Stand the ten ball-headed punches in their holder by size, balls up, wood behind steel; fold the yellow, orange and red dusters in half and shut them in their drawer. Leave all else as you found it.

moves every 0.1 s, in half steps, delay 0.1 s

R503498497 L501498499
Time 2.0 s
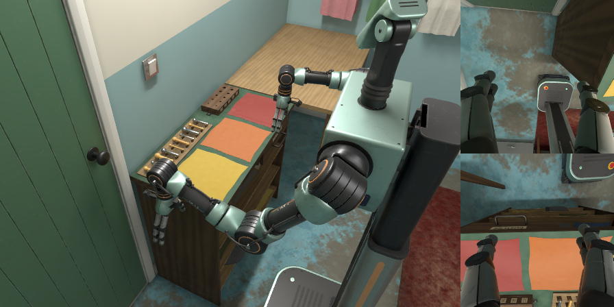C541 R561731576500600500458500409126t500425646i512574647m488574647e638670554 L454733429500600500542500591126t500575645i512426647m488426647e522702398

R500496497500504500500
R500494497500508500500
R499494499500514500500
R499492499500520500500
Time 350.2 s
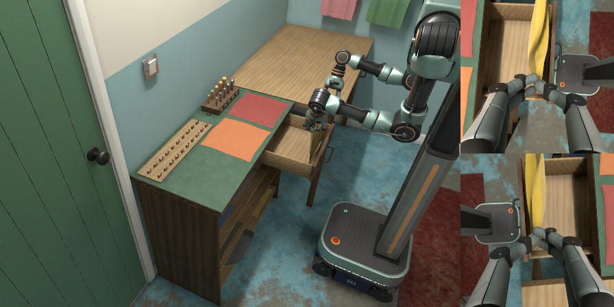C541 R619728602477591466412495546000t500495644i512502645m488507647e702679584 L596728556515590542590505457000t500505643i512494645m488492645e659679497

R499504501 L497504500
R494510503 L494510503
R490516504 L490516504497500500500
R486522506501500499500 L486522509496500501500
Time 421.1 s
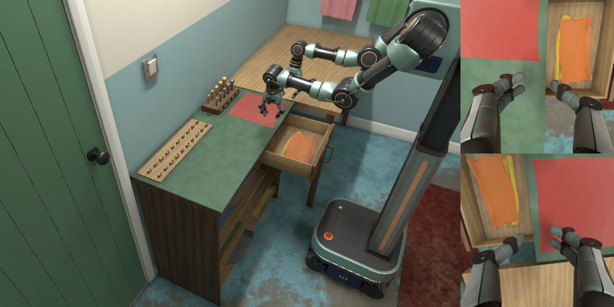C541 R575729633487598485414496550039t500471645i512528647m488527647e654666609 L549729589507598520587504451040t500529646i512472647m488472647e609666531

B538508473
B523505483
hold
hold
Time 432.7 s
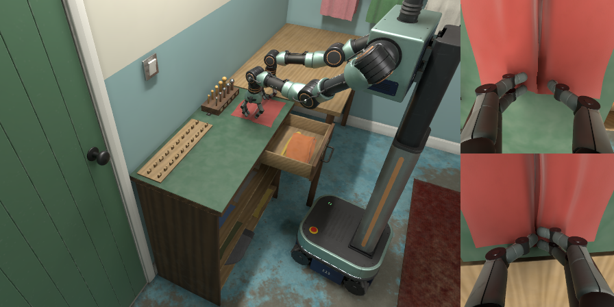C541 R553753662496600502411496545000t500492643i512508645m488507644e626674628 L531750616498600509590506456032t500525645i512476647m488476647e588683555

L501506499
L501506499
L501506499
L501506499
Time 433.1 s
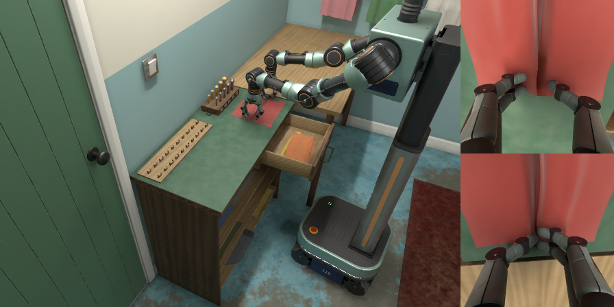C541 R554753661496600502411496545000t500492643i512508645m488507644e626674628 L531752616498600509590506456034t500526645i512475647m488475647e587682555

Lt500501500
L501506499t500497499i500503499m500503499
Lt500498501i500503500m500503500
Lt500499501i500501500m500502500
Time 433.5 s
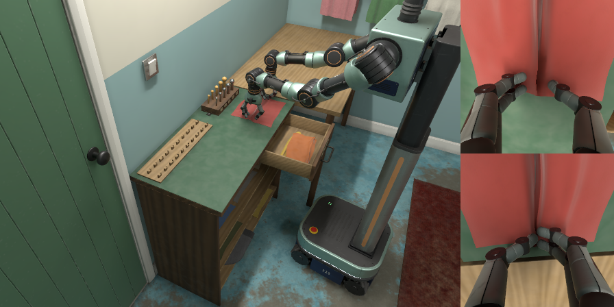C541 R554753661496600502411496545000t500492643i512508645m488507644e626674628 L531752616498600508590505456034t500526645i512475646m488475647e587682555

L501506499501500501500t500495499i500504499m500504499
Lt500490497i500508498m500508498
Lt500490497
L500504500501500504500t500489497i500507498m500507498
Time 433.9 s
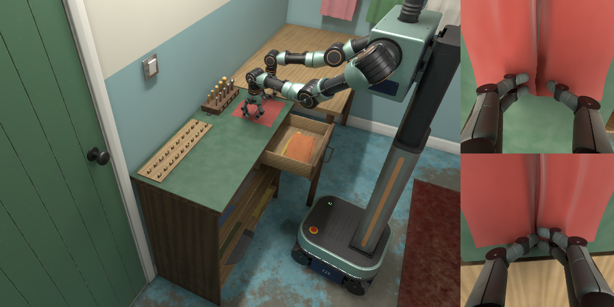C541 R554753661496600502411496545000t500493643i512508645m488507645e626674628 L531752616498600509590505456025t500523644i512480645m488481645e587682555

Lt500490497i500506498m500507498
Li500506499m500507499
Lt500495499m500507499
L501500499t500496500i500504500m500506499
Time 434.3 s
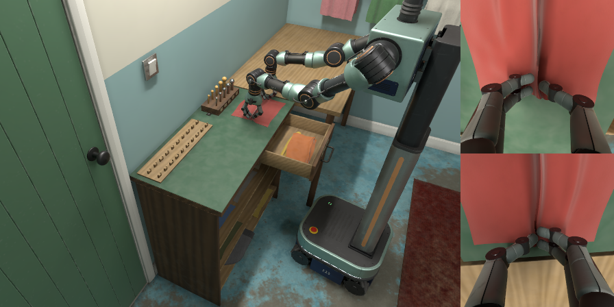C541 R554753661496600502411496545000t500492643i512507645m488507644e626674628 L531753616497600509589507456006t500511641i512488643m488487644e588683554

Li500503500m500506499
Lt500496500i500504500m500506499
Lt500495499i500505499m500506499
Lm500506498
Lt500494498i500506498m500507498
hold
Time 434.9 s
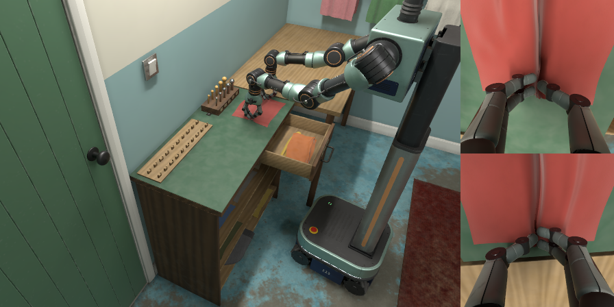C541 R554753661496600502411496545000t500492643i512508645m488507644e626674628 L531753616496600509589507456000t500508643i512491645m488491645e588683554

Lt500493498
Li500507498m500507498
Lt500493497
hold
Lt500492497i500508497m500508497
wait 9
R504494499e499488501 L501494499e494486500
R504480499e499474501 L501480499e494472500
R504460499i500493498e500462500 L501460499e496460501
R504444496t500507497e501460499 L503444497m500508497e497456500
